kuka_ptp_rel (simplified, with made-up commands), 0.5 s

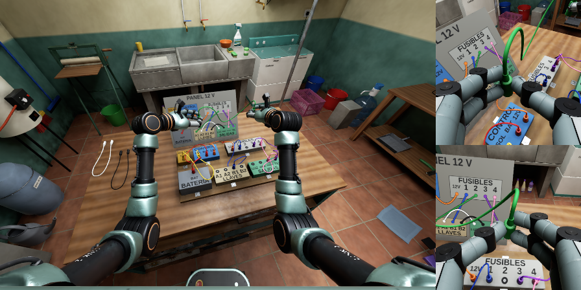R joints 27 -5 98 10 -63 69, 725 -162 320, 87 22 -44, 29 -95 11, 4, tips 0 -10 144, 12 11 146, -12 9 146. L joints 26 -3 101 35 -73 50, 671 83 321, 69 -59 -43, -68 -72 -10, 5, tips 0 10 145, 12 -11 146, -12 -12 147. Torso joints 837. Base. Head 0 48. Camera 134 0 747, 67 0 -74, 0 -100 0

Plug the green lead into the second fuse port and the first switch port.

R: PTP_REL {A1 -5.28, A2 1.01, A3 -9.95, A4 3.38, A5 14.84, A6 -4.09}
R: GRIP(0.0)
L: PTP_REL {A1 -3.67, A2 0.13, A3 -5.90, A4 2.38, A5 7.63, A6 -6.17}
L: GRIP(0.0)
